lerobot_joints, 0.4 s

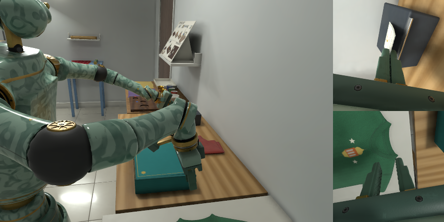R joints 104 45 -97 90 111 -92 -107, 597 -265 159, 20 -1 -98, 0 100 -1, 26. L joints 81 56 -93 64 16 -13 -7, 731 476 105, 90 3 -42, -43 -1 -91, 0. Torso joints 259. Base. Camera 424 -746 572, 18 91 -37, 98 -17 4
{"right_j1.pos": 103.9, "right_j2.pos": 45.4, "right_j3.pos": -96.7, "right_j4.pos": 89.9, "right_j5.pos": 110.8, "right_j6.pos": -92.3, "right_j7.pos": -106.7, "right_grip.pos": 23, "left_j1.pos": 81.0, "left_j2.pos": 55.7, "left_j3.pos": -93.4, "left_j4.pos": 64.5, "left_j5.pos": 15.5, "left_j6.pos": -12.5, "left_j7.pos": -6.9, "left_grip.pos": 0, "t1.pos": 259.1, "forward.pos": 0.0, "left.pos": 0.0, "turn_left.pos": 0.0}

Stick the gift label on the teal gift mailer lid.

{"right_j1.pos": 103.9, "right_j2.pos": 45.4, "right_j3.pos": -96.7, "right_j4.pos": 89.9, "right_j5.pos": 110.8, "right_j6.pos": -92.3, "right_j7.pos": -106.7, "right_grip.pos": 23, "left_j1.pos": 88.8, "left_j2.pos": 55.6, "left_j3.pos": -103.4, "left_j4.pos": 65.1, "left_j5.pos": 23.7, "left_j6.pos": -12.7, "left_j7.pos": -9.3, "left_grip.pos": 0, "t1.pos": 259.0, "forward.pos": 0.2, "left.pos": -0.2, "turn_left.pos": 0.0}
